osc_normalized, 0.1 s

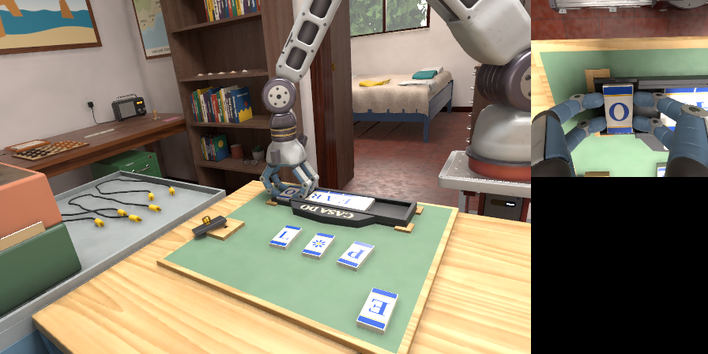R 569 -429 17, 0 0 -100, 0 100 0, 35, tips 18 -26 130, 18 24 130, -18 25 130, -18 -25 130. Base. Camera 1200 -5 369, -73 -58 -36, -58 81 -12

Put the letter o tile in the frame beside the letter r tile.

[0.000, 0.000, 0.000, 0.000, 0.000, 0.000, 0.34, 0.000, -0.009, 0.000, 0.000, 0.008, 0.000, 0.000, 0.000, 0.000, 0.000, -0.008, 0.000, 0.000, 0.000, 0.000]
